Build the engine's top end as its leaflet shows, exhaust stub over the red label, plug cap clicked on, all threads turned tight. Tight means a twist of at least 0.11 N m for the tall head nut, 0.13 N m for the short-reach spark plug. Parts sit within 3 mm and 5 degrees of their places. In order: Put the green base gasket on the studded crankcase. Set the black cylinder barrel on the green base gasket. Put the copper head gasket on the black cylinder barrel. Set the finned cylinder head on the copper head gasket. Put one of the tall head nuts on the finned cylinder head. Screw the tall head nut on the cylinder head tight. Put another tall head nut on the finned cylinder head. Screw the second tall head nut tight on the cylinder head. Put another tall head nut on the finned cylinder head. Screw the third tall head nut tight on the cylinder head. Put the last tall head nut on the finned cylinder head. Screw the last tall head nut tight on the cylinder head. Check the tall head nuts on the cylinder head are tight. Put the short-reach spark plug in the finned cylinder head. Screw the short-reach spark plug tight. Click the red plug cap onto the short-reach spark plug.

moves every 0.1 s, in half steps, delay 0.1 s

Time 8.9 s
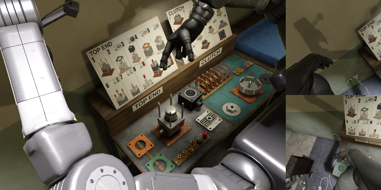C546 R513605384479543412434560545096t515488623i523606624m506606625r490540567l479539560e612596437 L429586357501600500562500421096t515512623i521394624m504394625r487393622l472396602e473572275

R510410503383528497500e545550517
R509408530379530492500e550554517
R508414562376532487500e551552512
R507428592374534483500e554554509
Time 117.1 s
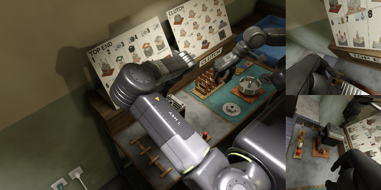C546 R569673428500600500401500484013t516527624i516566626m506544574r490540566l479539559e669629426 L497675410500600501599500512010t515471624i515435626m507457574r490460566l478461559e481596350

L502498497499434502500
hold
hold
hold
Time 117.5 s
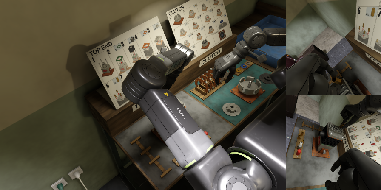C546 R569673428500600500401500484013t516527624i516566626m506544574r490540566l479539559e669629426 L498675410500600500587500550010t515471624i515435626m507457574r490460566l478461559e487600357

hold
hold
L500498497500490500500t500495500i500505500
L498498496500480500500e508504506
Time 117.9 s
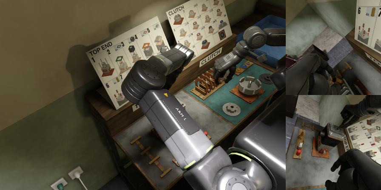C546 R569673428500600500401500484013t516527624i516566626m506544574r490540566l479539559e669629426 L497675410500600500587500549010t515471624i515435626m507457574r490460566l478461559e487600357

Li500506500
L498498496500496500500t500496500i501506500
L500498497501508498500t500496500i500501500
L501498496501518498500t500499500i500504499
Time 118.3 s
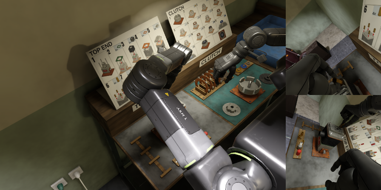C546 R569673428500600500401500484013t516527624i516566626m506544574r490540566l479539559e669629426 L497675409500600499583500556002t515466625i516441626m507457574r490460566l478461559e488600357

L500498497500534500500t501491497i502512496m500500499r500500499l501500499
L500498497500552500500t502484493i504520492m500500497r500500497l501499497
L500498497500580500500t502478491i505524490e476470469
L500498497501604498500i504523490m500500497r500500497l501500497
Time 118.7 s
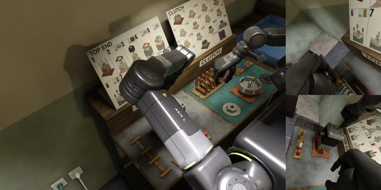C546 R569673428500600500401500484013t516527624i516566626m506544574r490540566l479539559e669629426 L497675409500600499594500534000t515464624i517442626m507456572r490460564l479461557e486598355

L500498497500620500500m500500497r500500497l501500498e434492438
L500498497501624498500m500500497l500500498
L500498497501622498500m500500497r500500497l500500498e424504418
L500498497501624498500
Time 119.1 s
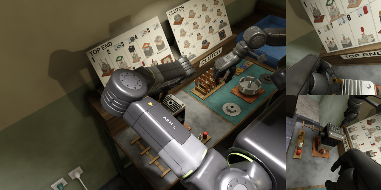C546 R569673428500600500401500484013t516527624i516566626m506544574r490540566l479539559e669629426 L497675409500600499591499459000t515465624i516442626m507456569r490460561l479460555e475596344

L500498497502624501500t502478491m500500497r500499497l500499498e435510411
L500498497502620501500
L500498497502608501500m500500497r500499498l500499498
L500498497501594498500e471516449
